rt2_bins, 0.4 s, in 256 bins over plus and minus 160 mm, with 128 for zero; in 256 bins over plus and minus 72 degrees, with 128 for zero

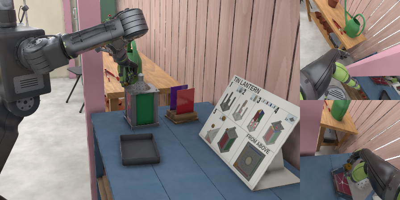R 485 -96 988, 0 0 -100, 93 37 0, 32, tips 15 23 124, 24 70 125, 6 70 126, -10 40 66, -21 39 59. L 328 324 1132, 31 -83 -46, -79 -49 37, 96, tips 15 12 123, 21 -106 124, 4 -106 125, -13 -107 122, -28 -104 102. Base. Camera -404 -1237 1427, 63 69 -34, 74 -67 0

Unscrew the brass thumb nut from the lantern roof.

0 128 128 129 128 128 55 170 128 128 128 128 128 128 128 128 128 128 128 128 128 128 128 128 129 128 128 128 128 0 128 128 128 128 128 128 128 128 128 128 128 128 128 128 128 128 128 128
